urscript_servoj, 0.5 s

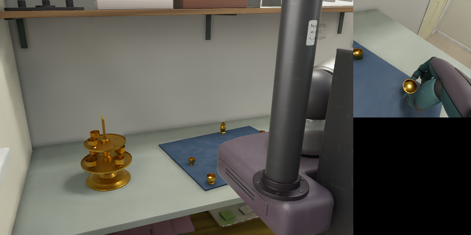R joints 75 77 46 97 39 -41 -42, 513 -358 39, 33 10 -94, 30 -95 0, 16, tips 15 25 124, 15 68 125, 7 45 62, -10 42 56, -22 42 51. Torso joints 831. Base. Camera -417 456 569, 89 -31 -34, -33 -94 -1
servoj([1.3029, 1.3513, 0.8109, 1.6904, 0.6894, -0.7186, -0.7255])
rq_move(213)
set_thumb([0.015, 0.025, 0.124])
set_index([0.015, 0.068, 0.125])
set_middle([0.007, 0.045, 0.062])
set_ring([-0.010, 0.042, 0.056])
set_little([-0.022, 0.042, 0.051])
set_torso([0.831])
set_base([0.000, 0.000, 0.0000])

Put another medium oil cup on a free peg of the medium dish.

servoj([1.2624, 1.2044, 0.9031, 1.9049, 0.7628, -0.7917, -0.7320])
rq_move(254)
set_thumb([0.016, 0.037, 0.121])
set_index([0.016, 0.057, 0.122])
set_ring([-0.010, 0.043, 0.056])
set_little([-0.021, 0.041, 0.051])
set_base([0.000, 0.000, 0.0001])
